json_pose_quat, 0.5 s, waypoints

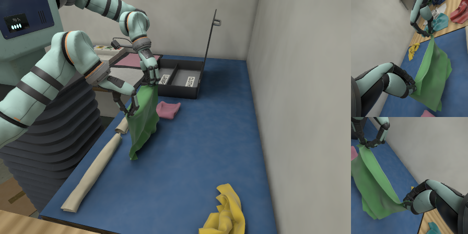R 409 -99 204, -1 -1 -100, 98 20 -1, 0, tips 12 37 103, 18 46 105, 3 44 104. L 409 87 205, 0 0 -100, -82 57 0, 0, tips 14 -35 103, 17 -46 104, 3 -48 104. Base. Camera 662 -528 527, -21 79 -58, 97 25 0
{"right": {"position": [0.409, -0.099, 0.204], "rotation": [0.001, -0.632, -0.775, 0.005], "gripper": 0.000, "thumb": [0.012, 0.037, 0.103], "index": [0.018, 0.046, 0.105], "middle": [0.003, 0.044, 0.104]}, "left": {"position": [0.409, 0.087, 0.205], "rotation": [0.000, -0.463, 0.887, 0.002], "gripper": 0.000, "thumb": [0.014, -0.035, 0.103], "index": [0.017, -0.046, 0.104], "middle": [0.003, -0.048, 0.104]}, "base": [0.000, 0.000, 0.000]}

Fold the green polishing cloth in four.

{"right": {"position": [0.450, -0.098, 0.174], "rotation": [0.001, -0.628, -0.778, -0.003], "thumb": [0.014, 0.046, 0.099], "index": [0.017, 0.038, 0.102], "middle": [0.003, 0.043, 0.103]}, "left": {"position": [0.451, 0.088, 0.175], "rotation": [0.001, -0.459, 0.888, 0.001], "thumb": [0.014, -0.043, 0.100], "index": [0.017, -0.041, 0.102], "middle": [0.003, -0.045, 0.103]}}
